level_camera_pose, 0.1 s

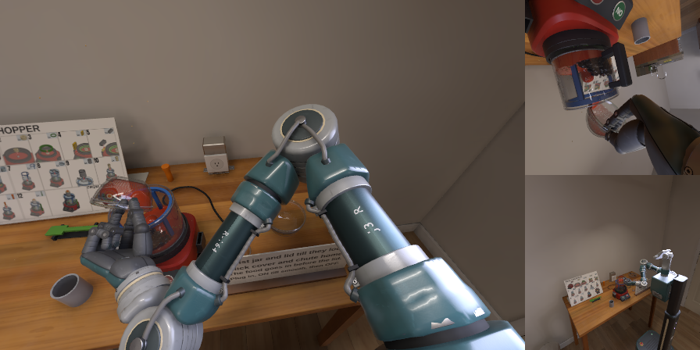R -239 290 237, -18 -43 89, -88 47 5, 0, tips 13 37 124, 24 47 125, 6 53 126, -10 43 55, -22 42 51. Base. Camera 557, 0 67 74, 100 0 0
R440573309482457589412547505000t500500500i500500500m500500500r500500500l500500500 B500500500

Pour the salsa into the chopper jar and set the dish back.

R440572309482457589412546505001t510549468i490476486m497473482l501499501
